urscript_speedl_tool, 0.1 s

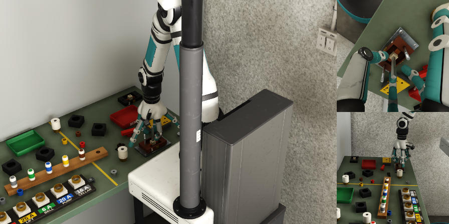R -72 1187 1567, 0 100 0, -45 0 89, 38, tips 0 -28 146, 104 -34 137, 16 22 146, -16 21 147, -104 -34 137. Base. Camera 1250, -1 57 82, 100 1 0

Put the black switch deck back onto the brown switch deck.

speedl(in_tool([-0.004, 0.006, -0.170, 0.00, 0.00, 0.00]), a=5)
rq_move(159)
set_thumb([0.000, -0.035, 0.000])
set_index([0.021, -0.009, -0.019])
set_middle([0.021, 0.034, 0.000])
set_ring([-0.013, 0.028, 0.000])
set_little([-0.014, -0.009, -0.018])
set_base([0.000, 0.000, 0.00])
